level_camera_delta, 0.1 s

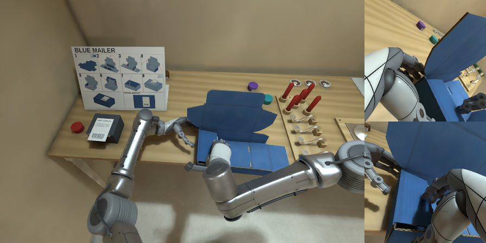R 101 666 314, -12 97 23, 44 -16 88, 75, tips 11 5 134, 25 96 136, 6 97 135, -11 97 131. L 56 678 421, 83 24 -51, -48 -18 -86, 91, tips 10 3 133, 25 -105 135, 6 -105 135, -11 -105 131. Base. Camera 743, -1 81 59, 100 1 0

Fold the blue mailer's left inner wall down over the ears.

R500501500500500500501t500501500i500500500m500500500r500500500 L499510497514496493501t500500500i500500500m500500500r500500500 B500500500
